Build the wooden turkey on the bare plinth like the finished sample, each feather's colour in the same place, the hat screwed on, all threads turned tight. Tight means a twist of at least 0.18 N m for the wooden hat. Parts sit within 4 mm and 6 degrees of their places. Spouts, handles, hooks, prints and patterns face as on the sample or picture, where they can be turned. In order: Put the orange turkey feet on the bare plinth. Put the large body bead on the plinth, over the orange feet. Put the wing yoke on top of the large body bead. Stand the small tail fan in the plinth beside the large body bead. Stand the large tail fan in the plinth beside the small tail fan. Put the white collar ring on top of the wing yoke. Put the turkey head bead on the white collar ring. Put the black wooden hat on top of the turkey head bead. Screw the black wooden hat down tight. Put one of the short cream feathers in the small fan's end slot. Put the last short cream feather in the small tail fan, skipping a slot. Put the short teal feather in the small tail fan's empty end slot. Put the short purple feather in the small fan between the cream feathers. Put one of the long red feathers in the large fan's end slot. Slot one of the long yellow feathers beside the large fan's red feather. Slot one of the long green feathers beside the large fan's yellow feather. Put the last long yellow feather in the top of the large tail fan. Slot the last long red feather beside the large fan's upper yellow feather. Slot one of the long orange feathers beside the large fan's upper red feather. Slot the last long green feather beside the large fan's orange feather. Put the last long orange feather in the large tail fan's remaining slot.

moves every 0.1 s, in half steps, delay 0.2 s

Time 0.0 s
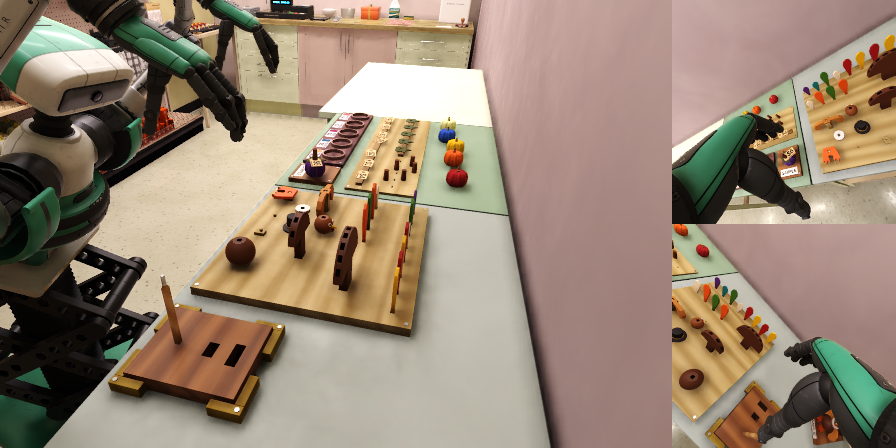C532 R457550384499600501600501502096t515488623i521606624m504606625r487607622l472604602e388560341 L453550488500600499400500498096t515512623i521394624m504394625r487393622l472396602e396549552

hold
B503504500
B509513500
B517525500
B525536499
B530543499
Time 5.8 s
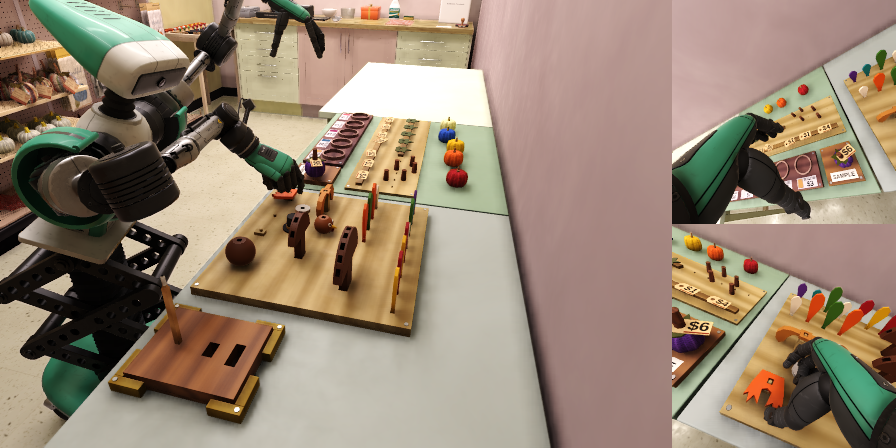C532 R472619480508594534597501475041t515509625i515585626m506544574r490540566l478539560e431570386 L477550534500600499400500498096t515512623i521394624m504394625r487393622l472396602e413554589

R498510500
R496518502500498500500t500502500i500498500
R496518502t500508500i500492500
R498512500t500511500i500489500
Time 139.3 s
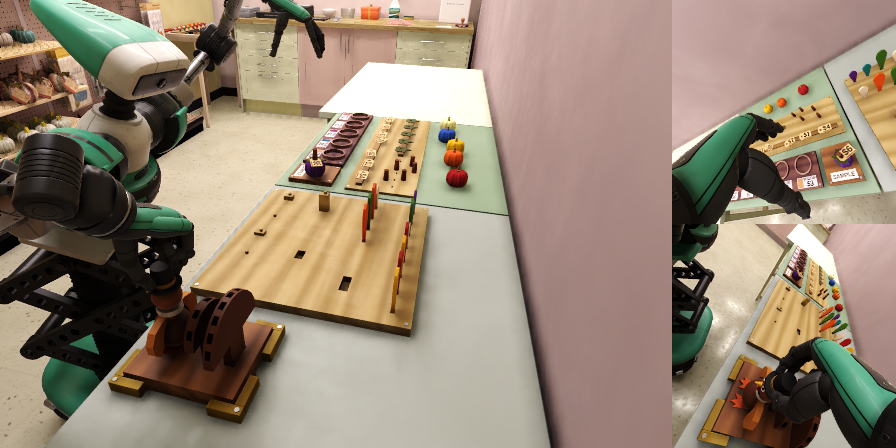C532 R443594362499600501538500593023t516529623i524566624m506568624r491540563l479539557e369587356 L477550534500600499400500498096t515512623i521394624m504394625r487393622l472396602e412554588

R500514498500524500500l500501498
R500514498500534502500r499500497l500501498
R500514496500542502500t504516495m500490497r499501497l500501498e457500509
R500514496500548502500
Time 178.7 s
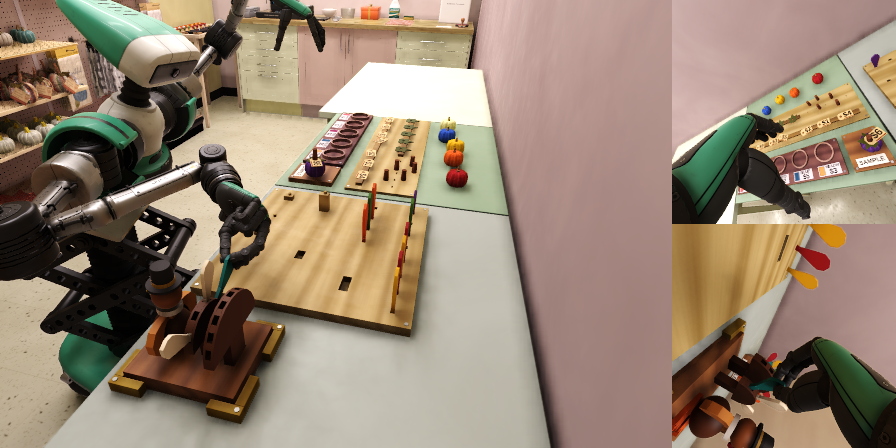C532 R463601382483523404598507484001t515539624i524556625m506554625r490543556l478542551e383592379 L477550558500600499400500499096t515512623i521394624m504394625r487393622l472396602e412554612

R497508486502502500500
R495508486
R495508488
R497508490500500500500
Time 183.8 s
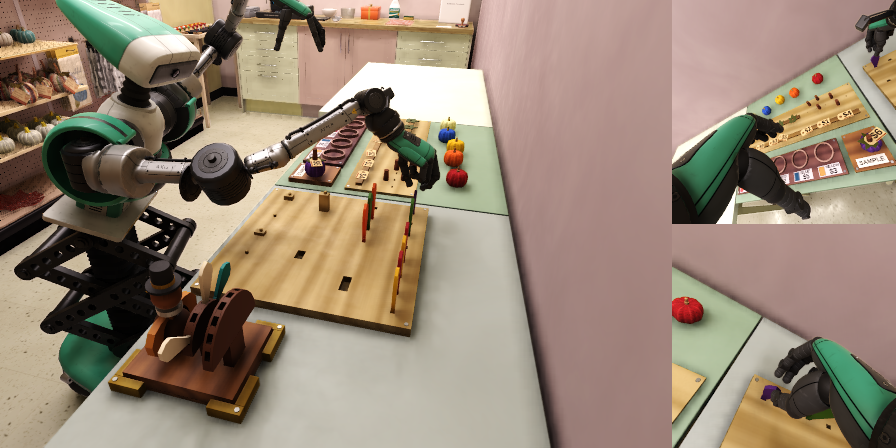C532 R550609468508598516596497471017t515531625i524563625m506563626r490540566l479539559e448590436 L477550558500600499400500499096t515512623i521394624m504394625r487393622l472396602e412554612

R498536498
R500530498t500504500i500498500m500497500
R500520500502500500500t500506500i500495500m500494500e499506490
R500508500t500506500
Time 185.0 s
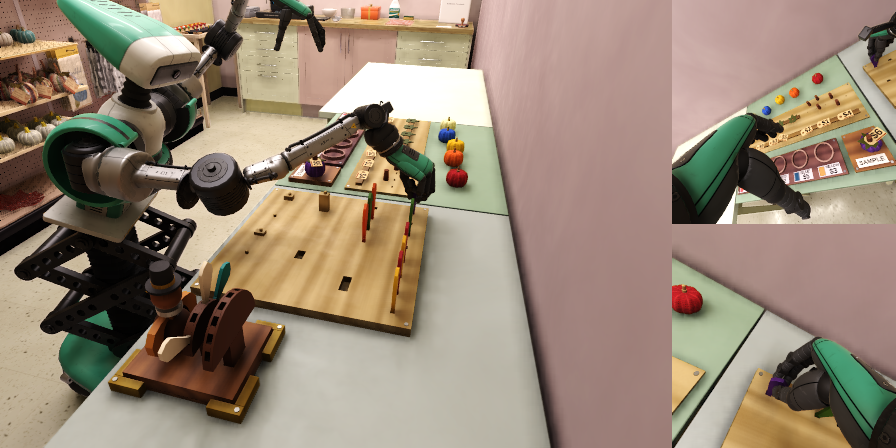C532 R550617467508598516596497471002t515539625i524556626m507555626r490541566l479539559e447594433 L477550558500600499400500499096t515512623i521394624m504394625r487393622l472396602e412554612

R487458485r500500497l501501498
R475454466502500498500l500500498
R459458439506500498500r500500497l500500498
R446464417508498499500r500500497l500500498
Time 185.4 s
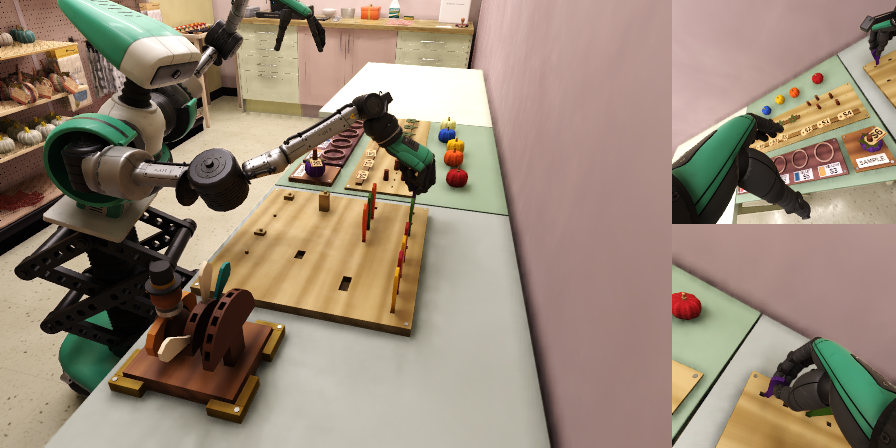C532 R548610465508598516596497471001t515540624i523557625m507555626r490540562l479540556e447592433 L477550558500600499400500499096t515512623i521394624m504394625r487393622l472396602e412554612

R439466409508498499500
R437466409508498499500r500501497l500501498e451506416
R437466409508500499500e444502421
R437468407506500498500e443502429
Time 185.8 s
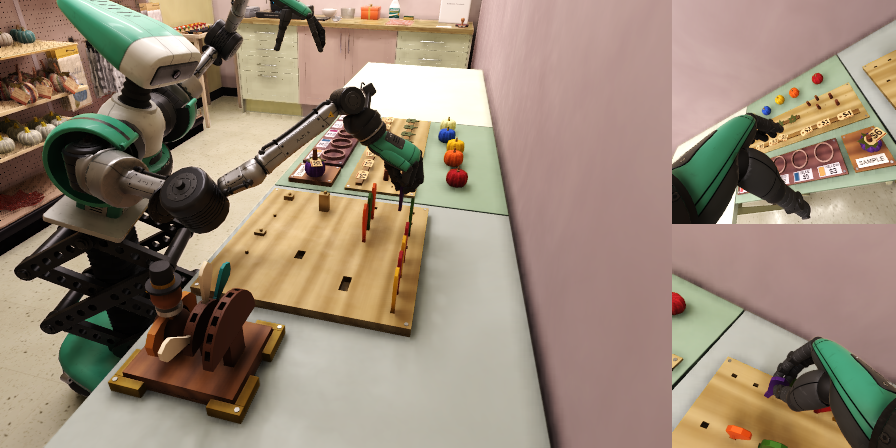C532 R537602449510597522596496471001t515540624i523557625m507555626r490540559l479540553e440594416 L477550558500600499400500499096t515512623i521394624m504394625r487393622l472396602e412554612

R437468407506498498500r500501499l500501499e445502437
R437468407508498501500e442500443
R437468409508498501500e440496449
R437466409508500499500r500501499l500501499
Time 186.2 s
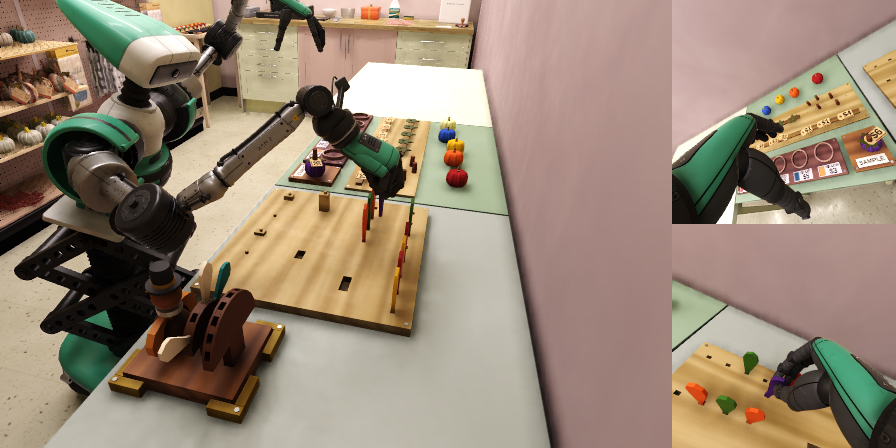C532 R524595429512596526596496471001t515540624i523557625m507555626r490542557l478541552e428594401 L477550558500600499400500499096t515512623i521394624m504394625r487393622l472396602e412554612

R439464409508500499500
R439468409508498499500
R439468409508498499500
R437468409506500498500
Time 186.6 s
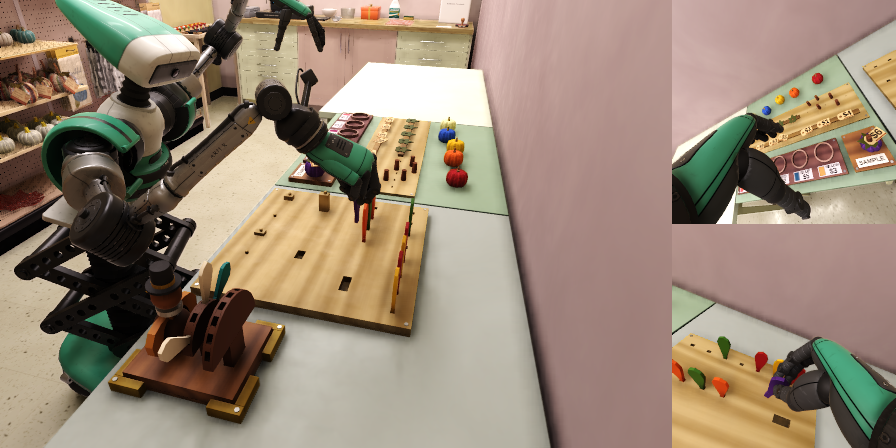C532 R511588410513594532596497471001t515540624i523557625m507555626r490543556l478542551e415594390 L477550558500600499400500499096t515512623i521394624m504394625r487393622l472396602e412554612

R437466409506500498500
R439466409508500499500
R439468409508500499500
R439468409506498498500
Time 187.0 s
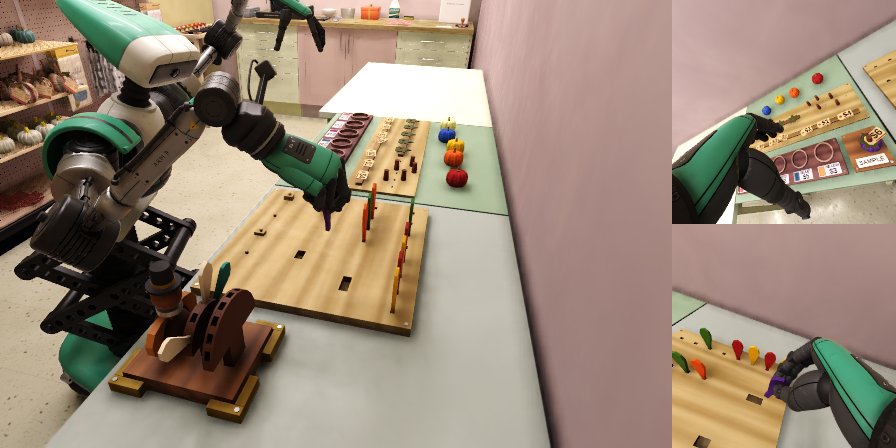C532 R498581390514592537596496471001t515540624i523557625m507555626r490543556l478542550e404592385 L477550558500600499400500499096t515512623i521394624m504394625r487393622l472396602e412554612

R439466409506498498500
R437470411508500499500
R434484416508500499500
R430500422506500498500
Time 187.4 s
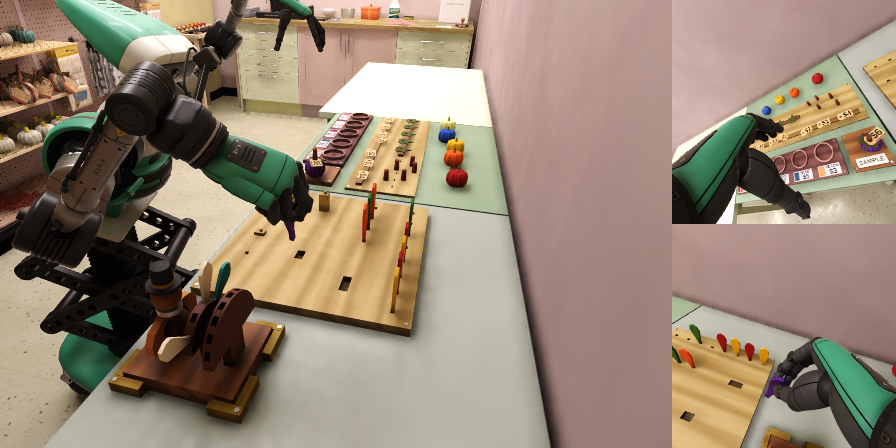C532 R485573371516589542596497472001t515540624i523557625m507555626r490543556l478542550e399589383 L477550558500600499400500499096t515512623i521394624m504394625r487393622l472396602e412554612

R423524432506500496500
R421544439506500498500
R418552445506500498500e399496486
R422552452506500498500e406490494
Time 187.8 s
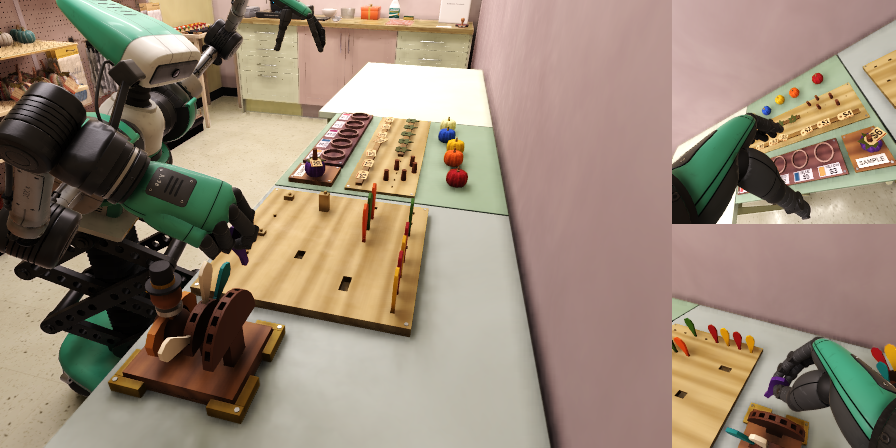C532 R470576355517587547596496472001t515540624i523557625m507555626r490543556l478542550e392588381 L477550558500600499400500499096t515512623i521394624m504394625r487393622l472396602e412554612

R439546465506500498500
R463536481
R484528495502498500500
R496520502
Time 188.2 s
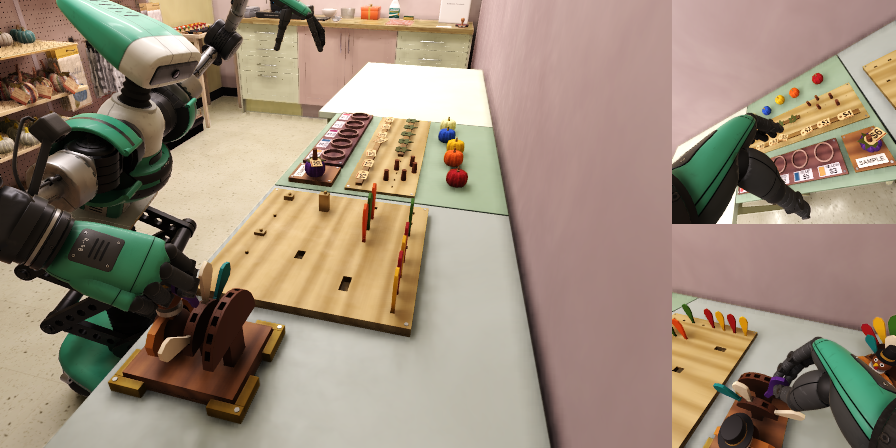C532 R455586346518584551596496472001t515540624i523557625m507555626r490543556l478542550e373587380 L477550558500600499400500499096t515512623i521394624m504394625r487393622l472396602e412554612

R502510504500500500500
hold
hold
hold
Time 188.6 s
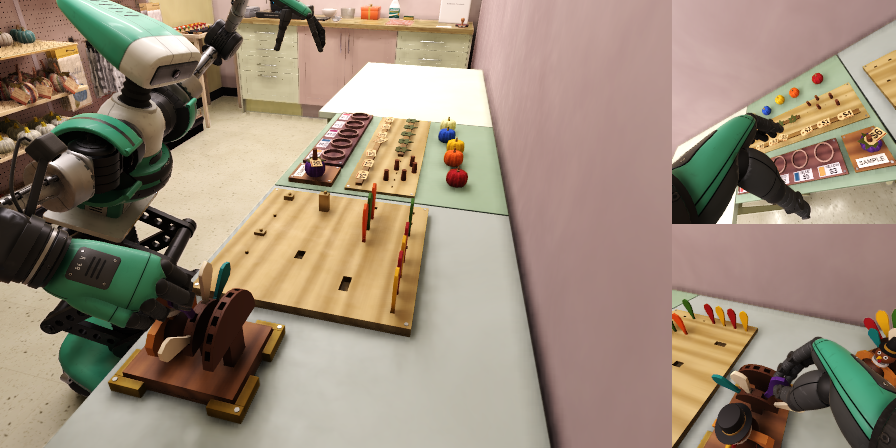C532 R454589346518584551596496472001t515540624i523557625m507555626r490543556l478542550e369587380 L477550558500600499400500499096t515512623i521394624m504394625r487393622l472396602e412554612

R500502500500494496500
R498506500500490494500
R498508502500492494500
R498508502500494496500
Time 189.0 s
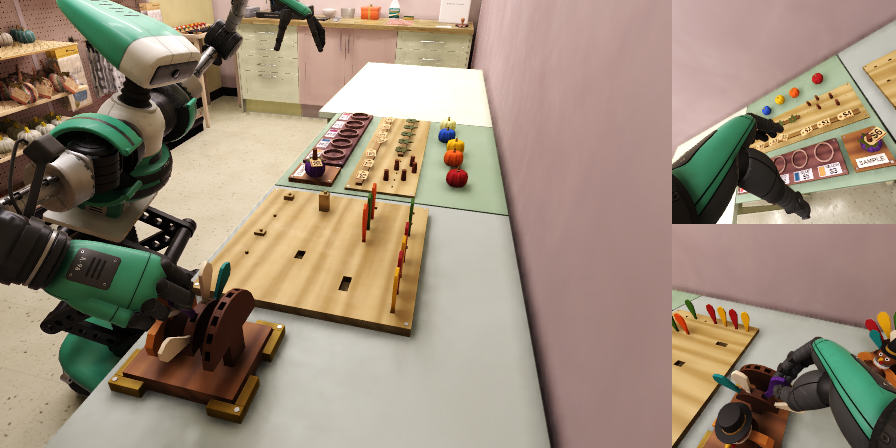C532 R454590346518584552597495475001t515540624i523557625m507555626r490543556l478542550e369587380 L477550558500600499400500499096t515512623i521394624m504394625r487393622l472396602e412554612

R500506502
R500506502
hold
hold
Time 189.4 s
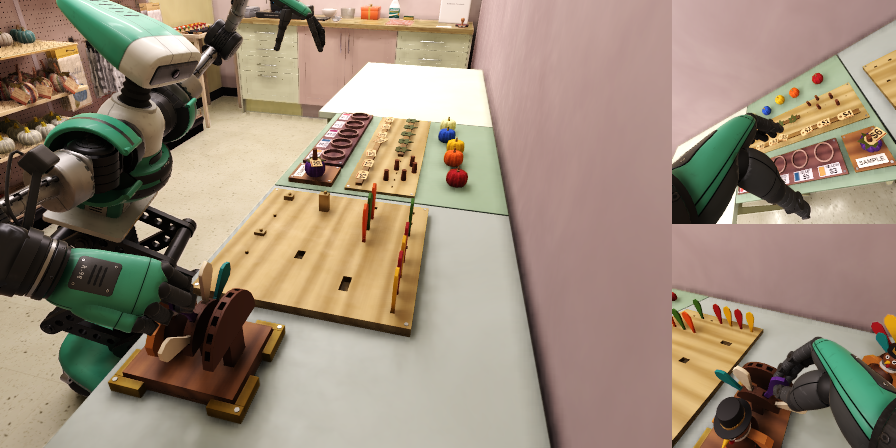C532 R454591347518583553597493478001t515540624i523557625m507555626r490543556l478542550e369587380 L477550558500600499400500499096t515512623i521394624m504394625r487393622l472396602e412554612

hold
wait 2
R502504502
R502508504
R502512504
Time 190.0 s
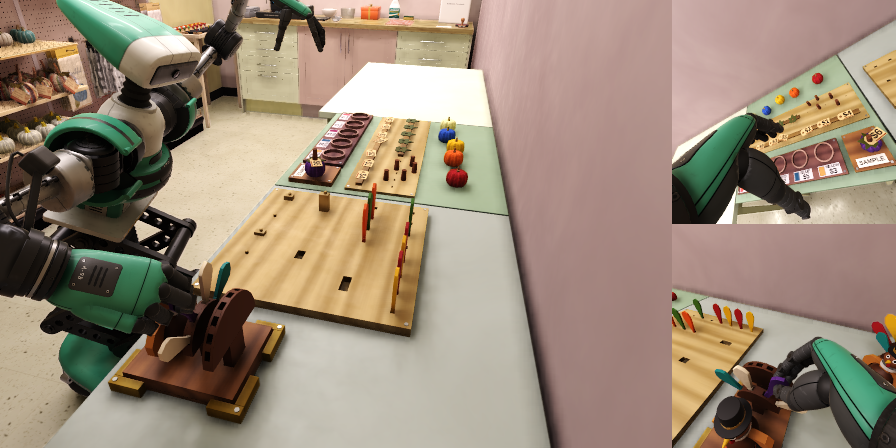C532 R454592347518583553597493478001t515540624i523557625m507555626r490543556l478542550e368587380 L477550558500600499400500499096t515512623i521394624m504394625r487393622l472396602e412554612

R502512504
R502514504
R502514506
R502514506
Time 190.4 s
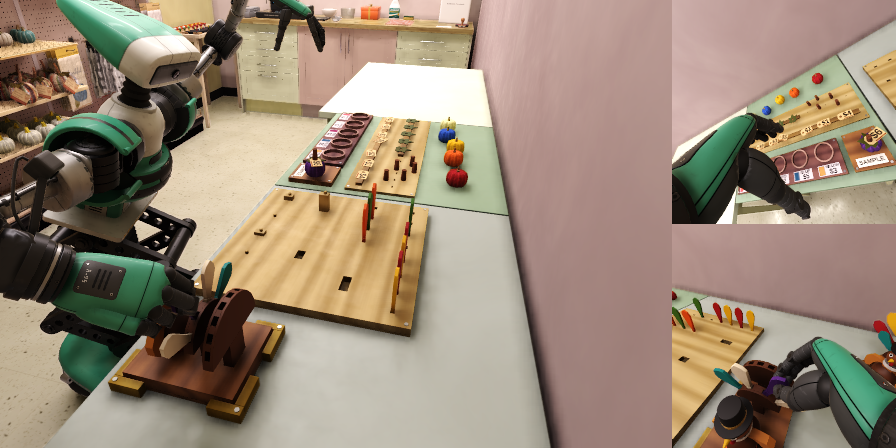C532 R454593347518583553597493478001t515540624i523557625m507555626r490543556l478542550e367587380 L477550558500600499400500499096t515512623i521394624m504394625r487393622l472396602e412554612

R502512504
Rt501516494
R500506502
hold
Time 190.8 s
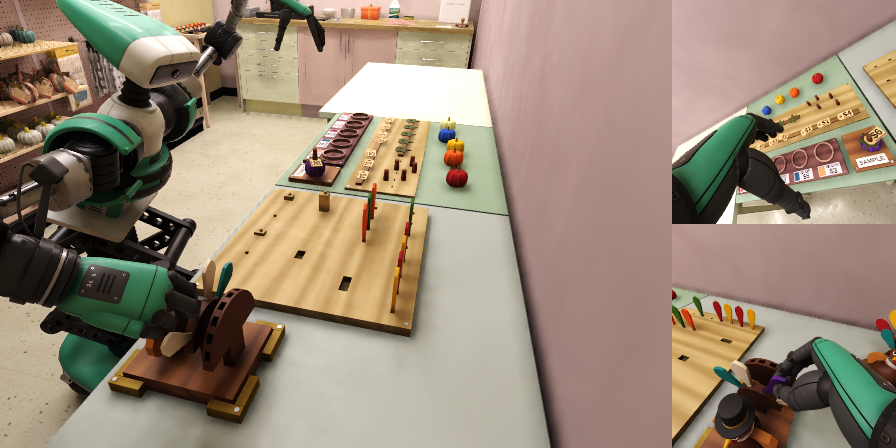C532 R454595348519583553597492478001t515540624i523557625m507555626r490543556l478542550e365587380 L477550558500600499400500499096t515512623i521394624m504394625r487393622l472396602e412554612

hold
R502504502496500502500
R502502504492502503500
R501500508490502503500
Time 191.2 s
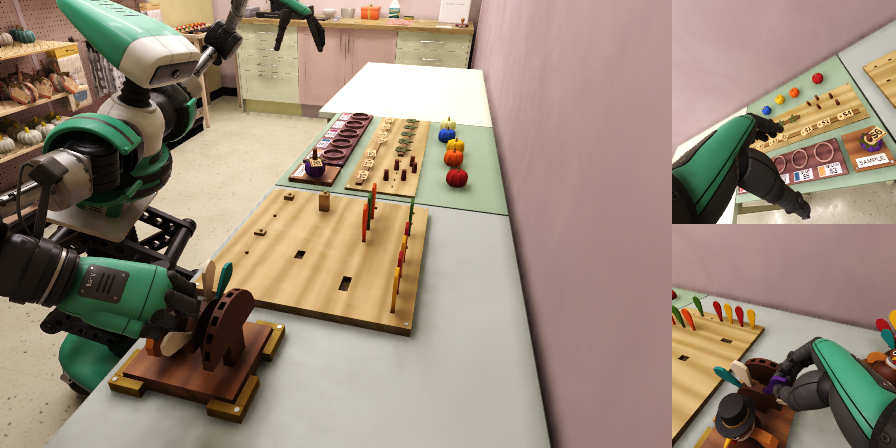C532 R454595348519583552597492478001t516540624i523557625m507555626r490543556l478542550e365587380 L477550558500600499400500499096t515512623i521394624m504394625r487393622l472396602e412554612

R501500508488502503500
R501498508488502503500
R501496508488502505500
R502496506488502505500
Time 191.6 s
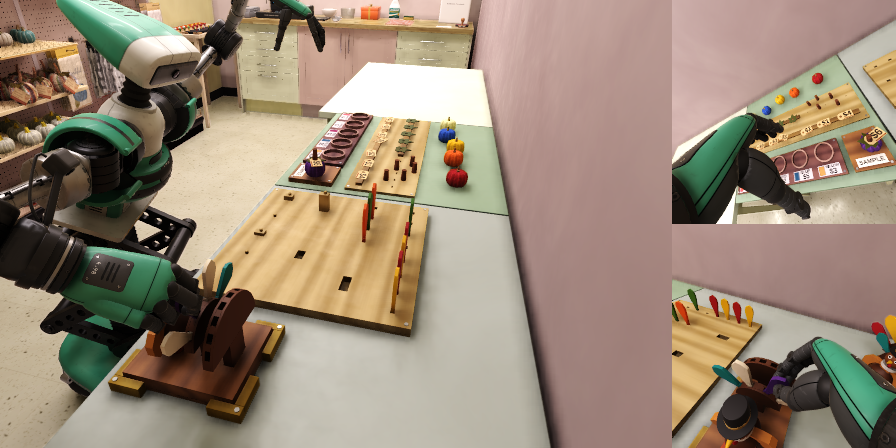C532 R454595349518587545597492477001t515540624i523557625m507555626r490543556l478542550e363586381 L477550558500600499400500499096t515512623i521394624m504394625r487393622l472396602e412554612

R502496504488502503500t500512496i499494498m499493497
R500496504t500504499i500498499m500497499
Rt500499500i500501500m500501500
R498498500498502500500t500499500i500501500m500501500
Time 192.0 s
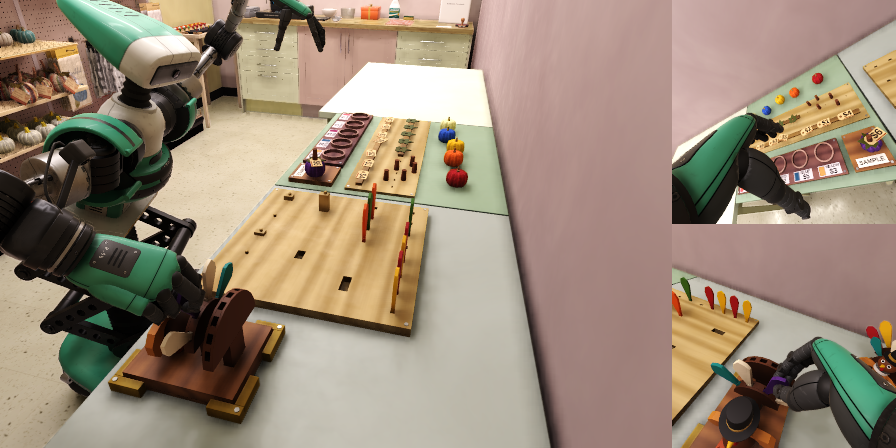C532 R455594350516591538597493476001t515540625i523557625m506556626r490543556l478542550e362585381 L477550558500600499400500499096t515512623i521394624m504394625r487393622l472396602e412554612

Rt500499500i500502500m500502500
R500498500500500500500t500498500i500503500m500502500
R500496498t500494499i500505500m500506499r500499502l500499501
R498488496m500504499r500497503l501497503
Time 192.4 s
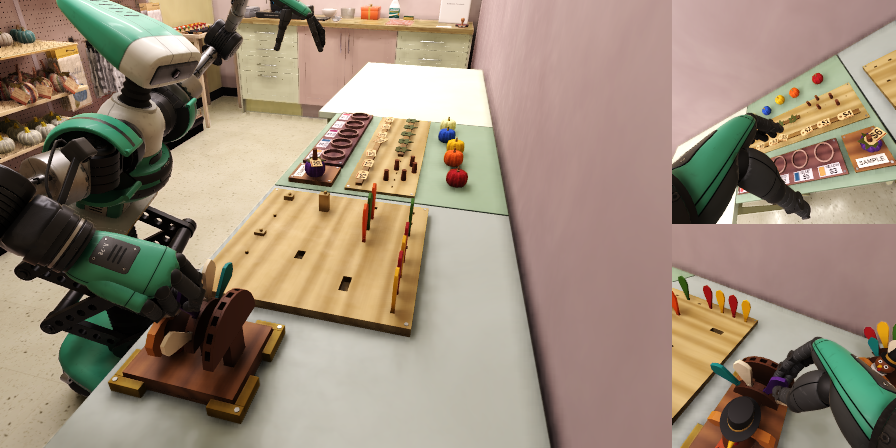C532 R454594350516592537597493476006t515538625i523559625m507558626r490543556l478542550e361585381 L477550558500600499400500499096t515512623i521394624m504394625r487393622l472396602e412554612

R499478492t500496500i500501500r500498506l500499504
R505462488r500499504l501498504
R515450489498500500500t500498500i501500500m500501500r500500503l501499505
R536456503496500502500i500501500r500500502l501499504
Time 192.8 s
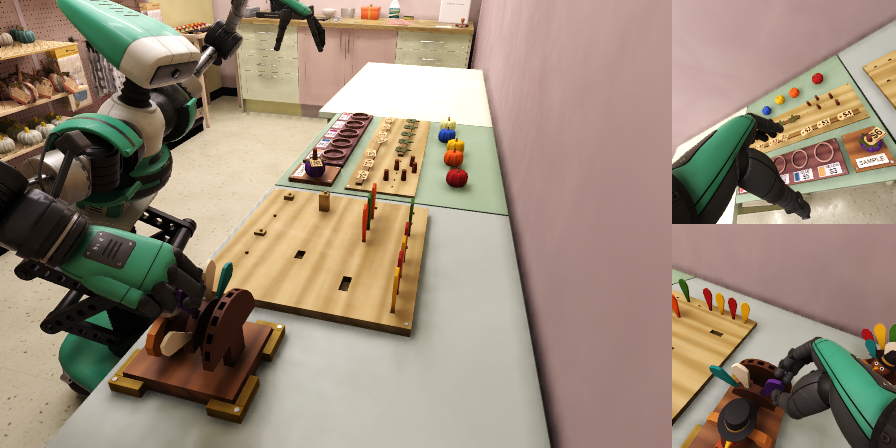C532 R454590349516592537597493476015t515532624i523563625m507562625r490540560l478540554e363585381 L477550558500600499400500499096t515512623i521394624m504394625r487393622l472396602e412554612

R558472523496502504500r500500502l500500503
R574492548494502504500r500500502l500500502
R581506567494500502500r500500502
R580514575494500502500r500500502
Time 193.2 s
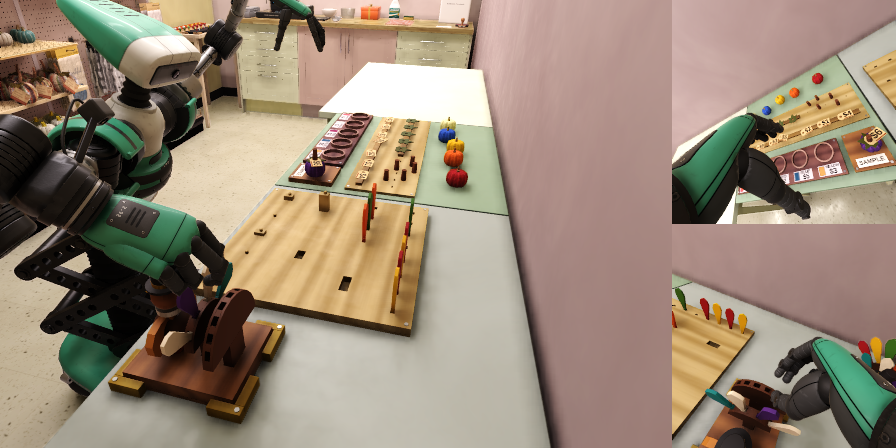C532 R464583351515593535597494475017t515531624i524563625m507563625r490540563l479539558e375586379 L477550558500600499400500499096t515512623i521394624m504394625r487393622l472396602e412554612

R580516577494502502500
R580516575494502502500
R580516575494502502500
R580516575494502502500
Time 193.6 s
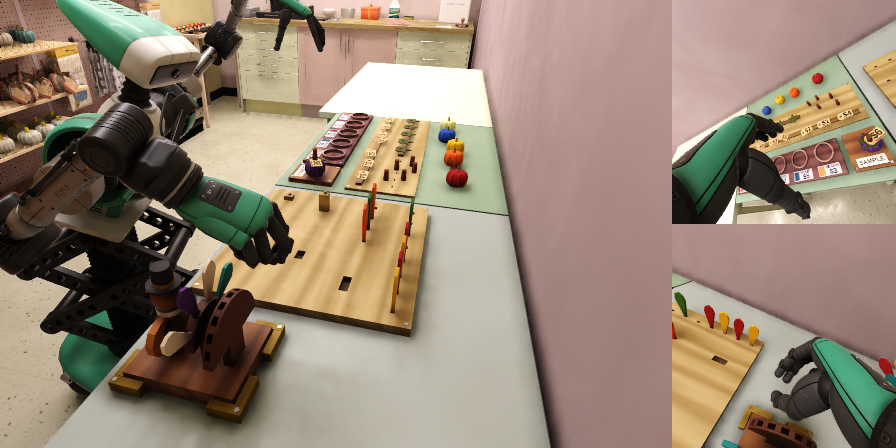C532 R481586367513594530597494475017t515531624i523563625m507563625r490540565l479539559e384589380 L477550558500600499400500499096t515512623i521394624m504394625r487393622l472396602e412554612

R580516577494500502500e569514518
R580516575494500502500e568508522
R580516575494502502500
R580518575494502504500
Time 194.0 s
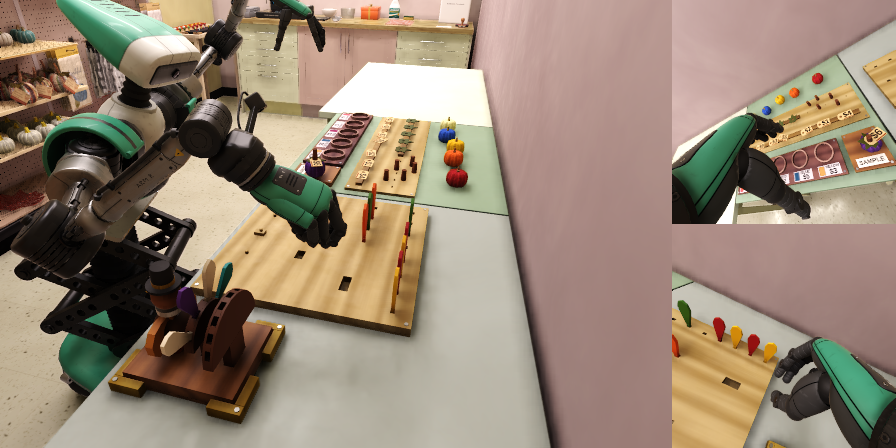C532 R498590383512596526597495475017t515531624i523563625m507563625r490540565l479539559e398593383 L477550558500600499400500499096t515512623i521394624m504394625r487393622l472396602e412554612

R580516575494502502500
R580516575494502502500
R578516574494502502500
R578516574494502502500
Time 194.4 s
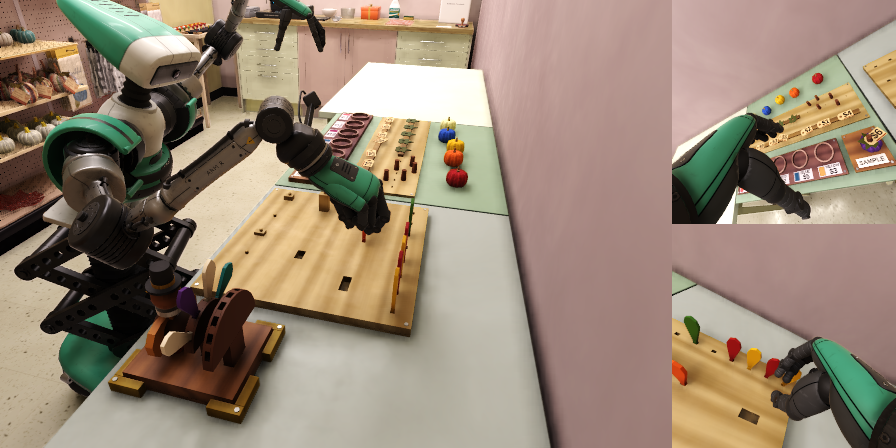C532 R515594398510597522596496474017t515531624i523563625m507563625r490540565l479539559e415595390 L477550558500600499400500499096t515512623i521394624m504394625r487393622l472396602e412554612

R578518573494500502500
R567518564494500502500
R550520548
R528518526498502500500
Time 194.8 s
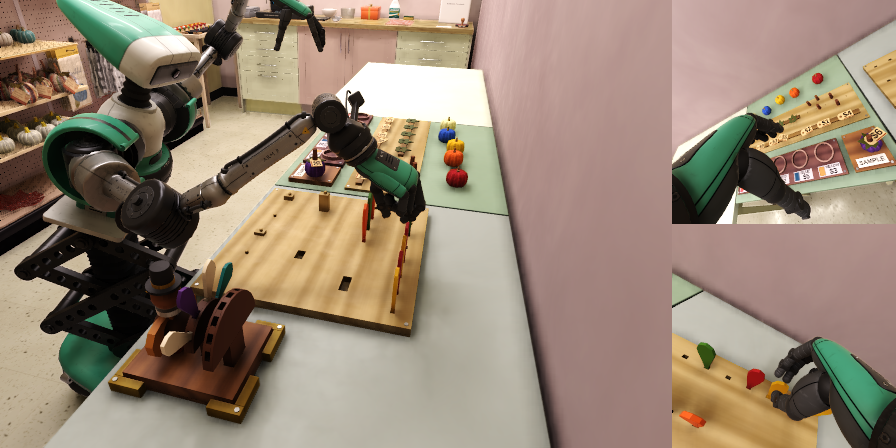C532 R532598414508598518597497474017t515531624i523563625m507563625r490540565l479539559e430593402 L477550558500600499400500499096t515512623i521394624m504394625r487393622l472396602e412554612

R511516509
hold
hold
hold
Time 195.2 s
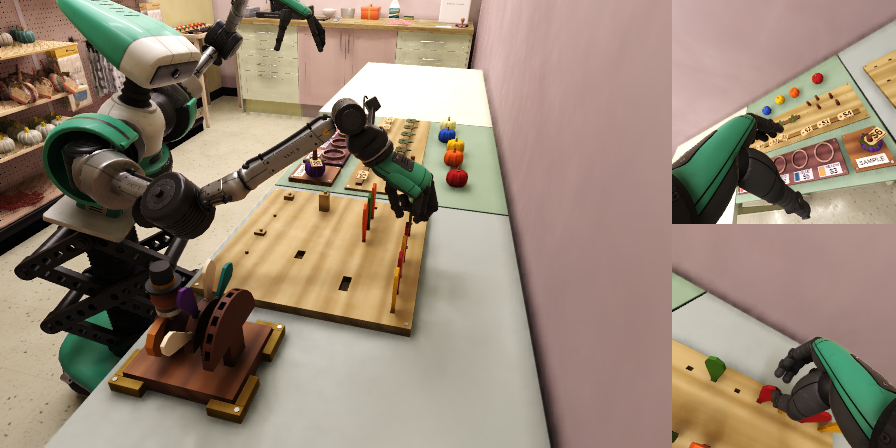C532 R537602419507598516596497473017t515531624i523563625m507563625r490540565l479539559e435593409 L477550558500600499400500499096t515512623i521394624m504394625r487393622l472396602e412554612

hold
R500514500
R500530500
R498538500
R498534500t500502500i500497500m500497500
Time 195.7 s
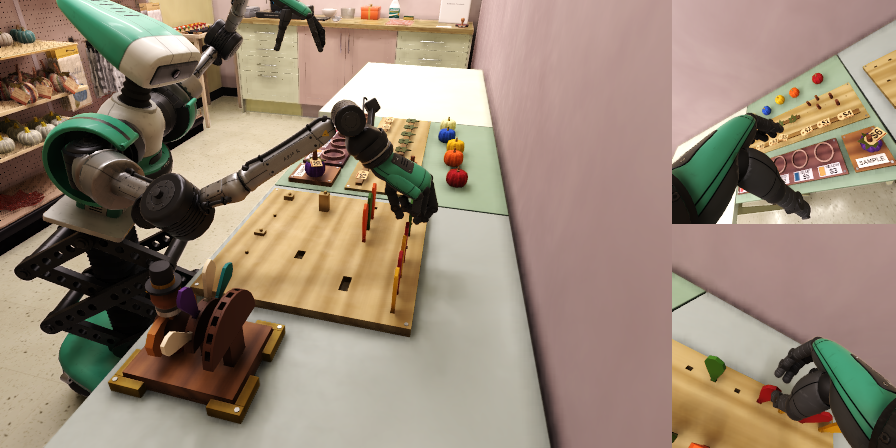C532 R538603419508598516596497473017t515531624i523563625m507563625r490540565l479539559e435594408 L477550558500600499400500499096t515512623i521394624m504394625r487393622l472396602e412554612

R500524500t500504500i500495500m500495500
R500512500i500495500m500495500
Rt500504500i500495500m500495500
Rt500503500i500495500m500495500
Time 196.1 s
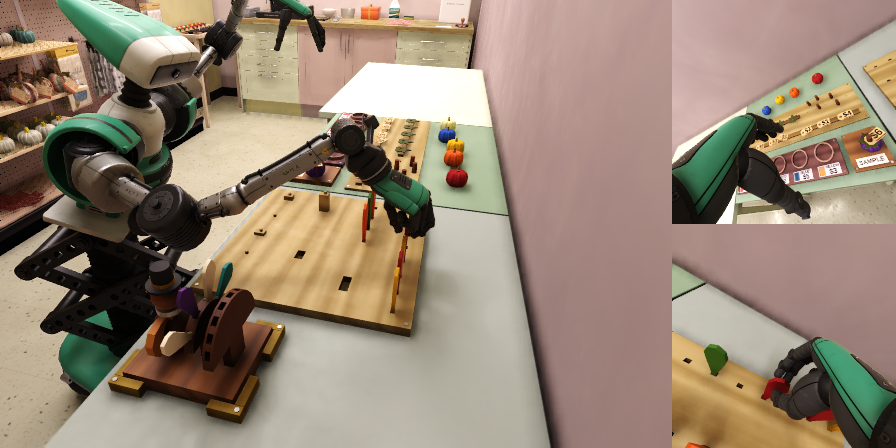C532 R537611419507598516596497473013t515532624i523561625m507560625r490540565l479539559e434598407 L477550558500600499400500499096t515512623i521394624m504394625r487393622l472396602e412554612

Rt500503500i500495500m500495500
Rt500504500i500494500m500495500
Rt500503499i500498499m499498499
R500498500t501510497i499496498m499497498r500500498l500501498
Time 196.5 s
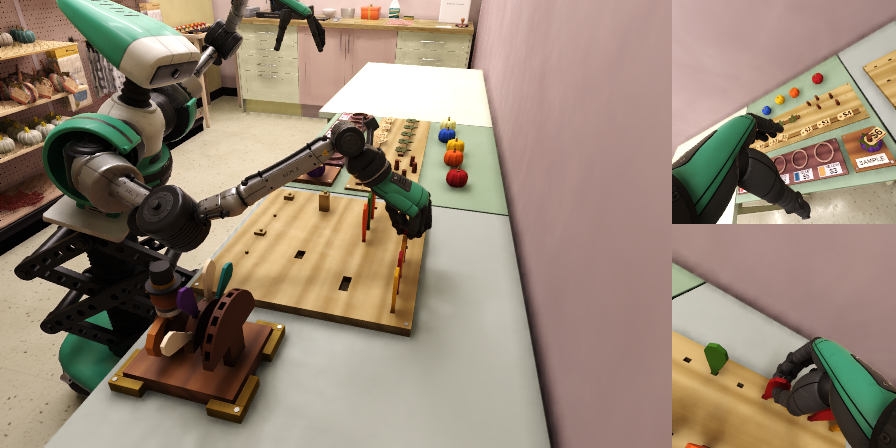C532 R537611419508598516596497473004t515536624i524555626m507555626r490540565l479539559e433598407 L477550558500600499400500499096t515512623i521394624m504394625r487393622l472396602e412554612

R500488500t502516494i498495497m499494496r500500497l501500497e496488498
R498474500498498500500t502516494i498494497l501501497e500482500
R490464497496500500500t501516494i498492497m500492496r500500497l501501497
R482464497490500501500i498491497r500500497
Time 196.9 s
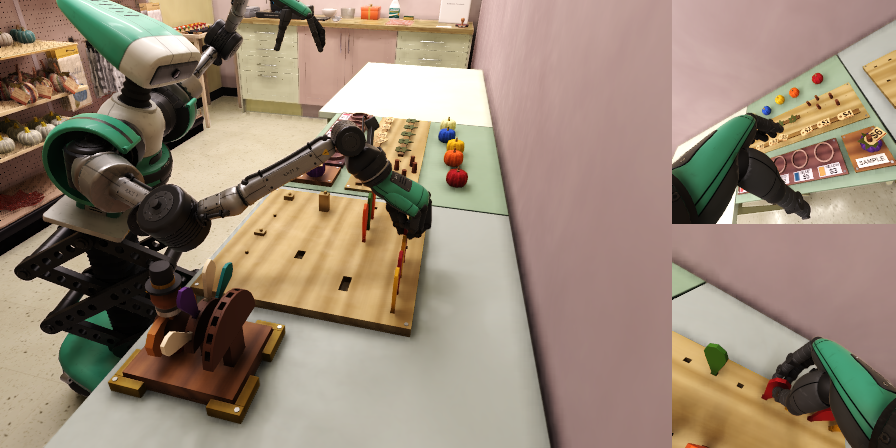C532 R538610419507598516596497473002t515537624i524554625m506554625r490540564l479539558e433597407 L477550558500600499400500499096t515512623i521394624m504394625r487393622l472396602e412554612

R465472489480500504500m499492496l500500498
R447486484469500508500r500500497l500500498
R437494481465500509500
R435498481463500511500r500501497l500501498
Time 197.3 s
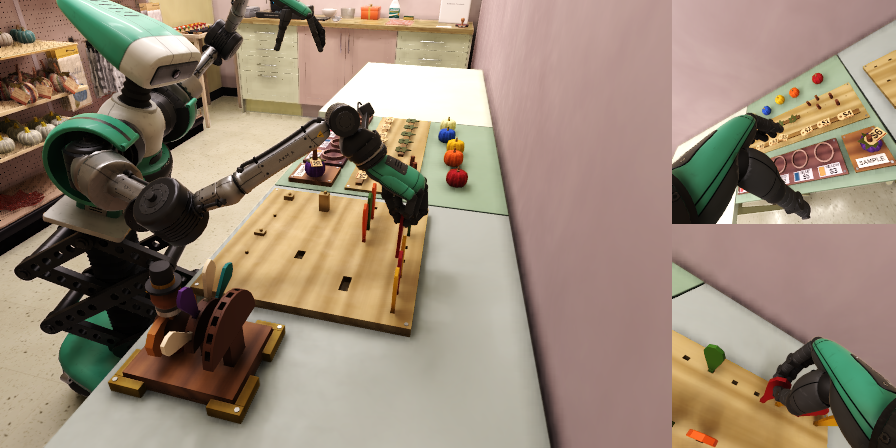C532 R534603418506599508596496474001t515538624i523554626m507554625r490540560l479540555e433594405 L477550558500600499400500499096t515512623i521394624m504394625r487393622l472396602e412554612

R435498481463500511500
R435498481463500511500
R433500479463500511500r499501499l500501499
R433500479463500511500
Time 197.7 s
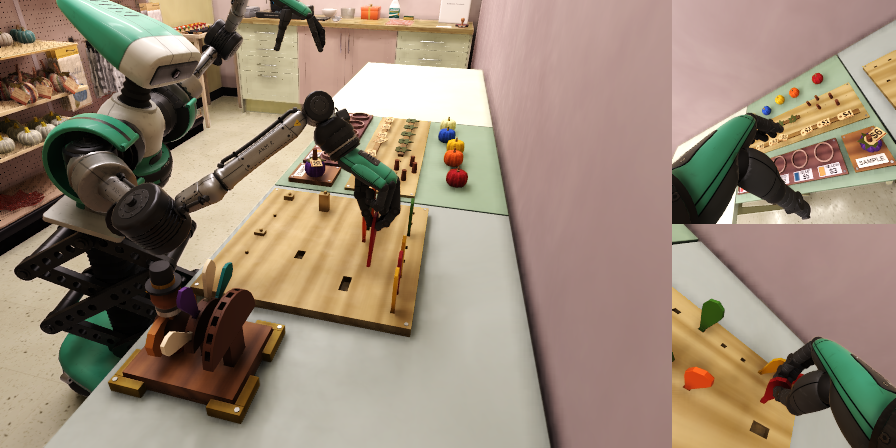C532 R520603412500598481597495475001t515538624i523554626m506554625r491541557l479541552e426594399 L477550558500600499400500499096t515512623i521394624m504394625r487393622l472396602e412554612

R435502479463500513500
R435502481463500513500r500502499e468492477
R435502481461500511500
R433500479461500511500
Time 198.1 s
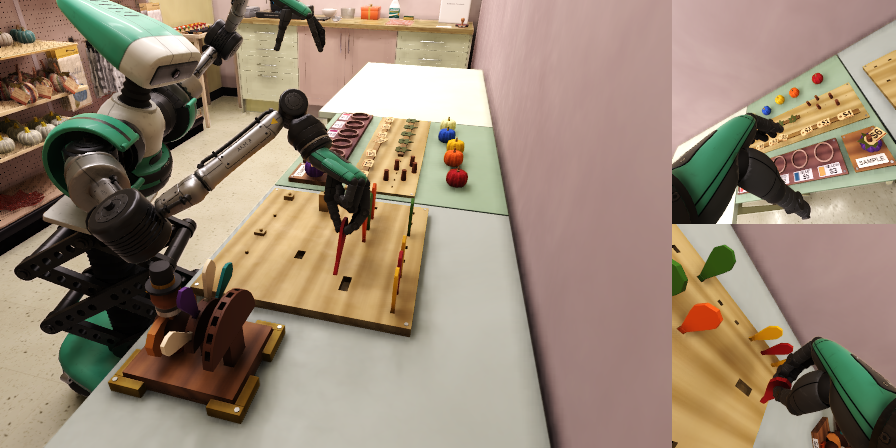C532 R506602407493589455597496476001t515538624i523554626m506554625r490542557l478542551e420594393 L477550558500600499400500499096t515512623i521394624m504394625r487393622l472396602e412554612

R433502479463500511500
R435502479463500511500
R435504479463500511500
R440504477465500509500
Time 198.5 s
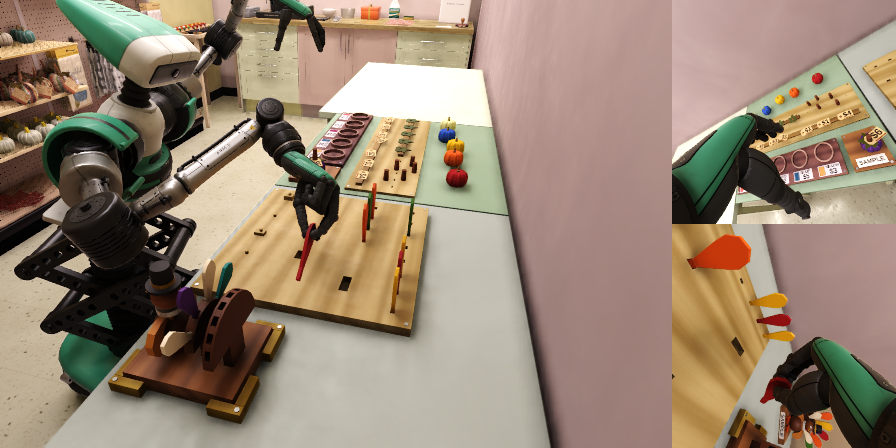C532 R491602402487572432597496478001t515538624i523554626m506554625r490543556l478542551e412593389 L477550558500600499400500499096t515512623i521394624m504394625r487393622l472396602e412554612

R452504476475502508500
R468506477483502507500
R482506480
R491506483
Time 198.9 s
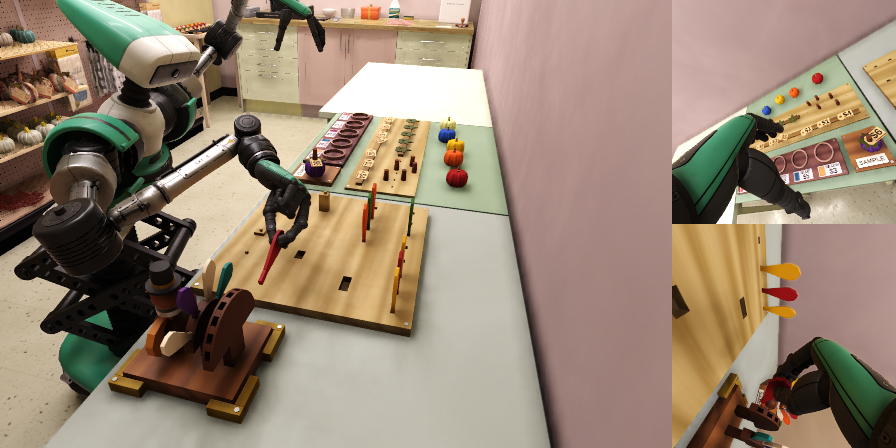C532 R479602396484553417598497479001t515538624i523554626m506554625r490543556l478542551e404594385 L477550558500600499400500499096t515512623i521394624m504394625r487393622l472396602e412554612

hold
hold
hold
hold
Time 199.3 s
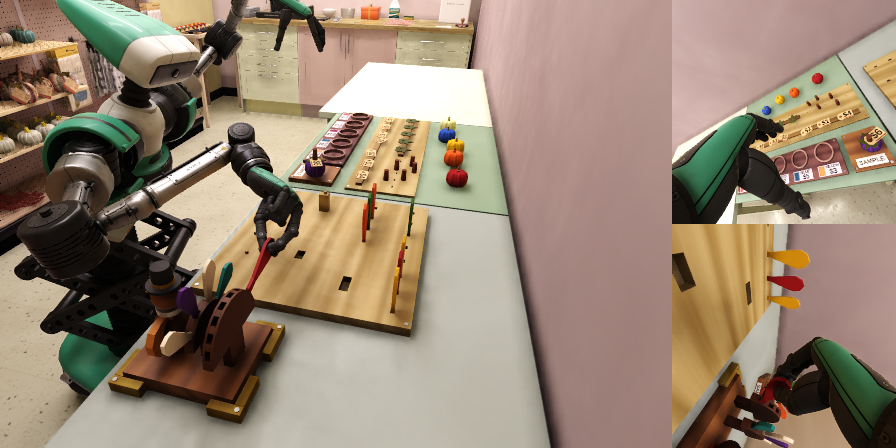C532 R476603392483550415598498479001t515538624i523554626m506554625r490543556l478542551e400594383 L477550558500600499400500499096t515512623i521394624m504394625r487393622l472396602e412554612

hold
R500498500
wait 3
R498500496502494502500
R497502492502490504500
R495504492502492504500
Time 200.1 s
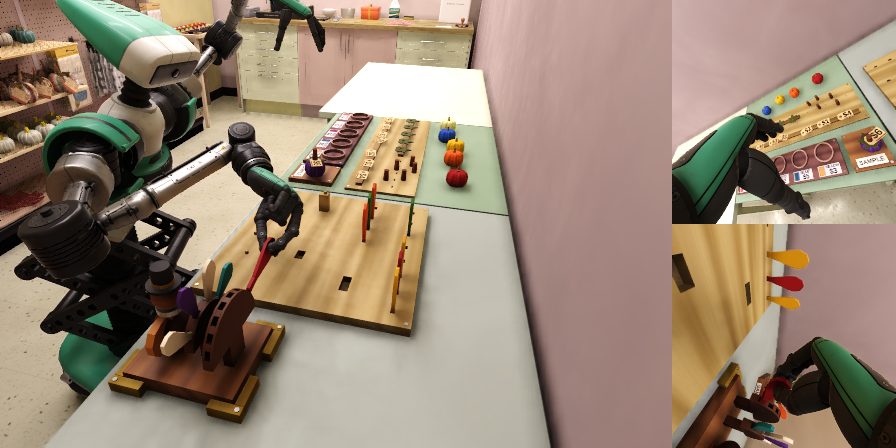C532 R477603393483550415598498479001t515538624i523554626m506554625r490543556l478542551e400594383 L477550558500600499400500499096t515512623i521394624m504394625r487393622l472396602e412554612

R497502492
hold
R500500498
Rt500515495
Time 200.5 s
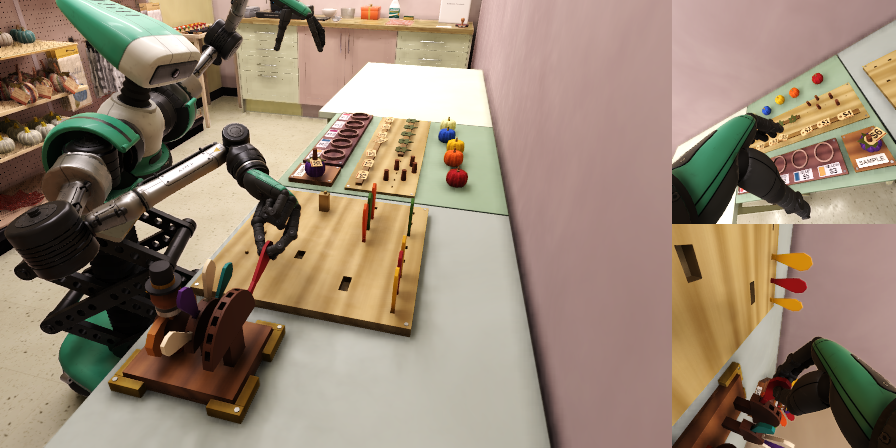C532 R476603391486551415599501484001t515538624i523554626m506554625r490543556l478542551e397593382 L477550558500600499400500499096t515512623i521394624m504394625r487393622l472396602e412554612

hold
hold
R498498496
R497498492502500500500
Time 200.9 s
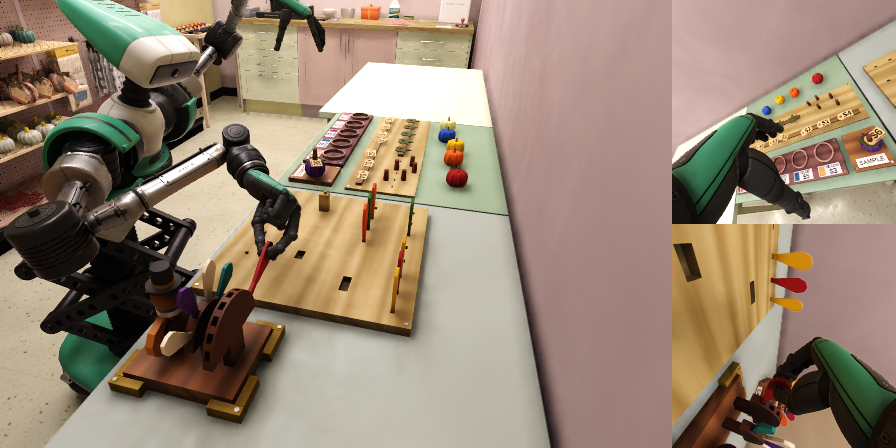C532 R476604391486551415599501484001t514538624i523554626m506554625r490543556l478542551e397593382 L477550558500600499400500499096t515512623i521394624m504394625r487393622l472396602e412554612

R497500490
R497502488
R495504486502502500500
R495504484
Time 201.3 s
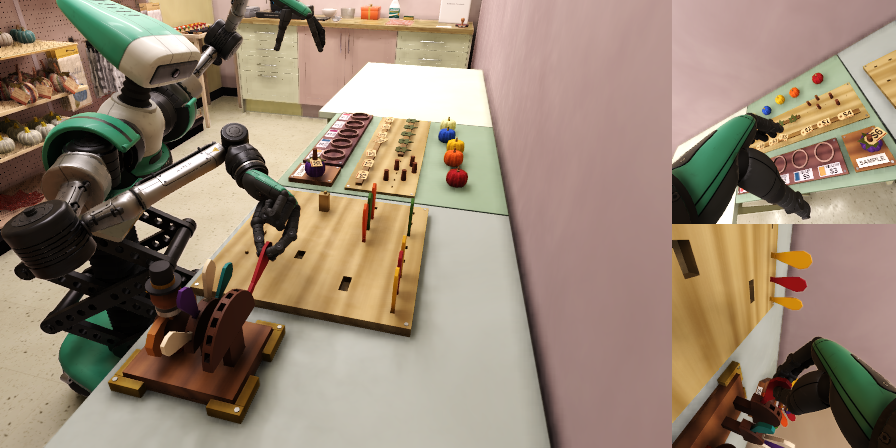C532 R476603390486551415599501484001t514538624i523554626m506554625r490543556l478542551e396593382 L477550558500600499400500499096t515512623i521394624m504394625r487393622l472396602e412554612

R495506484
R495506486500500500500
R495506486
R495504486
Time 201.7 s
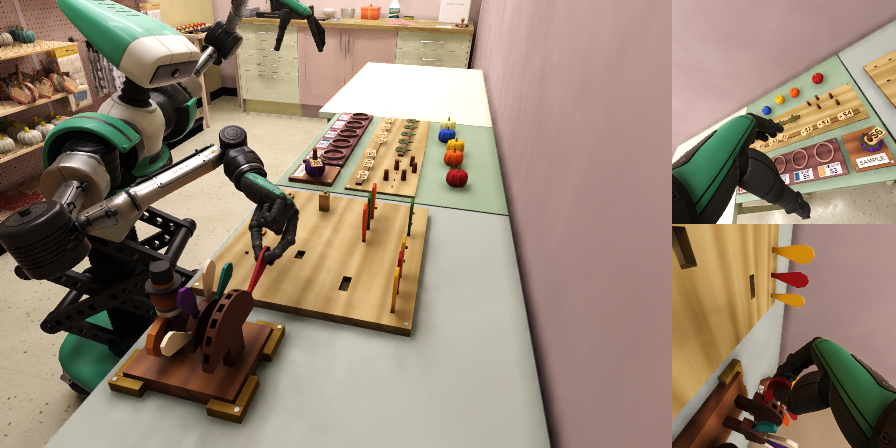C532 R475604388485552416599501483001t514538624i523554626m506553625r490543556l478542551e394593381 L477550558500600499400500499096t515512623i521394624m504394625r487393622l472396602e412554612

hold
R498502494
hold
hold
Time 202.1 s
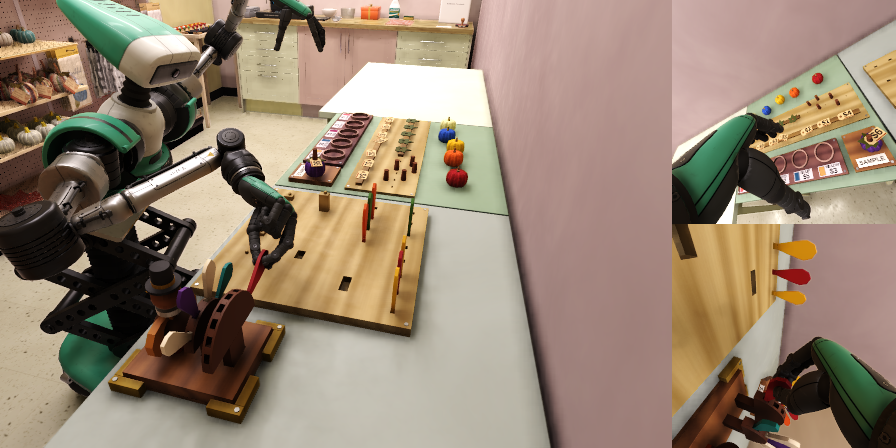C532 R475605386485552416599501483001t514538624i523554626m506553625r490543556l478542551e392593381 L477550558500600499400500499096t515512623i521394624m504394625r487393622l472396602e412554612

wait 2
R498498494504500498500
R498496496506500498500t501511496i499493497m500494497
R498494496506502498500t500504499i500498499m500498499
R500496498504502498500t500499500i500501500m500501500
R500498500502500498500t500499500
